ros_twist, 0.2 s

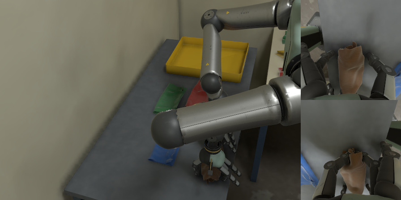R 333 -49 20, 0 1 -100, -100 -3 0, 1, tips 0 -4 144, 23 77 145, 0 15 146, -23 84 143. L 318 121 17, 0 0 -100, 100 3 0, 80, tips 0 50 145, 23 -102 129, 0 -48 146, -23 -103 129. Base. Camera 210 908 998, 30 -73 -61, -94 -33 -7

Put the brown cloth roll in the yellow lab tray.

right_twist: {linear: {x: 0.000, y: 0.000, z: 0.000}, angular: {x: 0.00, y: 0.00, z: 0.00}}
right_gripper: {position: 0.000}
right_thumb: {thumb_x: 0.000, thumb_y: 0.000, thumb_z: 0.000}
right_index: {index_x: 0.000, index_y: 0.000, index_z: 0.000}
right_middle: {middle_x: 0.000, middle_y: 0.000, middle_z: 0.000}
right_ring: {ring_x: 0.000, ring_y: 0.000, ring_z: 0.000}
left_twist: {linear: {x: -0.002, y: -0.006, z: -0.002}, angular: {x: 0.00, y: 0.00, z: 0.00}}
left_gripper: {position: 0.079}
left_thumb: {thumb_x: 0.000, thumb_y: -0.010, thumb_z: 0.002}
left_index: {index_x: 0.000, index_y: 0.000, index_z: 0.000}
left_middle: {middle_x: 0.000, middle_y: 0.013, middle_z: 0.000}
left_ring: {ring_x: 0.000, ring_y: 0.000, ring_z: 0.000}
cmd_vel: {linear: {x: 0.000, y: 0.000}, angular: {z: 0.00}}
